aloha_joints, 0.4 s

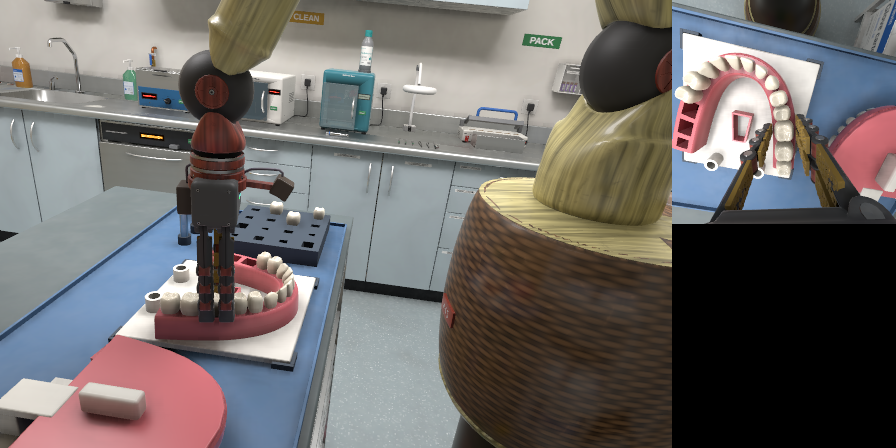R joints -7 20 41 93 0 26 -2, 544 62 73, 0 0 -100, -14 99 0, 38. Torso joints 348. Base. Camera 415 565 404, -4 -92 -38, -100 0 10
[-0.117, 0.344, 0.712, 1.624, 0.007, 0.455, -0.032, 0.28, 0.348, 0.000, 0.000, 0.000]

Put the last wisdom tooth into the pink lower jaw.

[-0.065, 0.252, 0.693, 1.687, 0.003, 0.501, 0.072, 0.26, 0.348, 0.000, 0.000, 0.000]
